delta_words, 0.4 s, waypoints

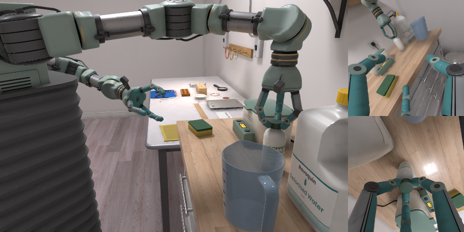R 262 250 604, 0 100 0, -57 0 82, 25, tips 0 -21 145, 19 10 145, -17 9 145. L -74 273 818, 75 18 -64, -65 0 -76, 98, tips 0 57 147, 50 -29 146, -49 -29 147. Camera 394, -1 35 94, 100 3 0

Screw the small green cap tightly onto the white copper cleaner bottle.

R down 2 tipaway 0 close 15t501509496i485491492m514497494 L right 0 open 1t500501500i501500500m500500500
